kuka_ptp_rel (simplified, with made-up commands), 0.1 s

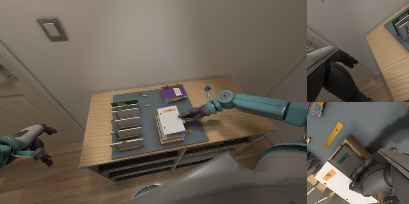R joints 8 69 -36 93 126 -50 83, 373 -288 136, 22 98 -3, 0 -3 -100, 0, tips 15 40 124, 24 54 125, 6 55 125. L joints 15 32 -14 138 21 -102 33, 400 237 236, 0 0 -100, -100 0 0, 96, tips 15 12 123, 21 -106 124, 4 -106 125. Torso joints 371. Base. Head -23 50. Camera 118 -30 663, 59 -25 -77, -39 -92 0

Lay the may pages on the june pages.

R: PTP_REL {A1 0.40, A2 0.47, A3 -0.60, A4 0.77, A5 -1.09, A6 0.58, A7 1.75}
